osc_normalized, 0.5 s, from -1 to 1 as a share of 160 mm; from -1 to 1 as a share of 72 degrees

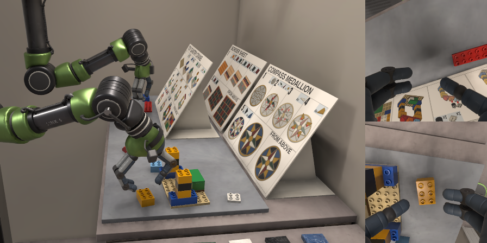R 484 -250 52, 0 0 -100, -92 -39 0, 47, tips 0 -33 129, 12 32 131, -12 32 130. L 413 349 90, 0 0 -100, 30 95 0, 40, tips 0 29 130, 12 -28 131, -12 -28 131. Base. Camera 568 -1005 495, 0 94 -34, 100 1 3

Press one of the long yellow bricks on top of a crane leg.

[0.005, -0.024, -0.107, 0.000, 0.000, 0.003, 0.36, 0.000, 0.022, 0.004, 0.000, -0.031, 0.001, 0.000, -0.029, 0.001, 0.000, 0.000, 0.000, 0.000, 0.000, 0.000, 0.37, 0.000, 0.000, 0.000, 0.000, 0.000, 0.000, 0.000, 0.000, 0.000, 0.000, 0.000, 0.000]
